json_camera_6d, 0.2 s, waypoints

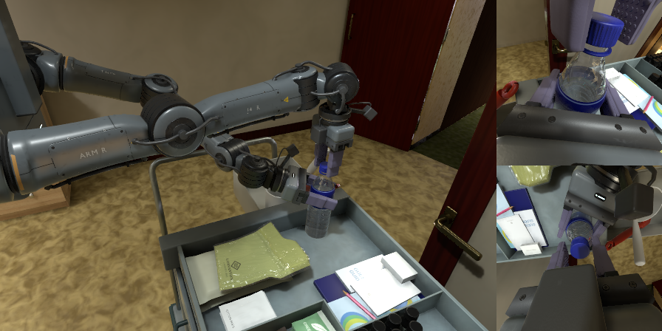R 189 1 804, 0 83 56, -41 -51 76, 41. L 211 76 851, 96 29 0, -17 55 -82, 62. Base. Camera 1631, 0 -83 -56
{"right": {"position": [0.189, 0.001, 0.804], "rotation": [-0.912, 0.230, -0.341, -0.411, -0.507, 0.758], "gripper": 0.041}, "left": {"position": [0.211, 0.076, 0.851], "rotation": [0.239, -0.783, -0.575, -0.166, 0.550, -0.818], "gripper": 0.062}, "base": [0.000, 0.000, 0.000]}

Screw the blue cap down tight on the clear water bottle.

{"right": {"position": [0.190, -0.002, 0.802], "rotation": [-0.850, 0.295, -0.436, -0.527, -0.472, 0.707], "gripper": 0.041}, "left": {"position": [0.212, 0.076, 0.851], "rotation": [0.242, -0.784, -0.572, -0.165, 0.548, -0.820], "gripper": 0.057}, "base": [0.000, 0.000, 0.000]}
